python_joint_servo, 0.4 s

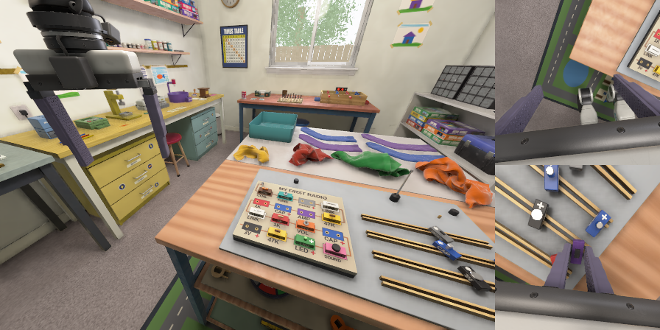R joints 88 132 -83 113 -88 88 -15, 161 -615 43, 10 -6 -99, -6 -100 6, 25. L joints 139 19 -121 70 -44 97 -140, 486 146 278, 0 0 -100, 0 -100 0, 128. Torso joints 199. Base. Camera 157 -20 430, 83 -19 -53, -22 -97 0
right.servo_j([1.537, 2.304, -1.440, 1.976, -1.535, 1.543, -0.270])
right.gripper.move(0.025)
left.servo_j([2.433, 0.336, -2.119, 1.218, -0.764, 1.700, -2.437])
left.gripper.move(0.128)
torso.move(0.199)
base.move(0.000, 0.000, 0.000)

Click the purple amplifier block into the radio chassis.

right.servo_j([1.526, 2.308, -1.466, 1.980, -1.542, 1.508, -0.270])
right.gripper.move(0.000)
torso.move(0.198)
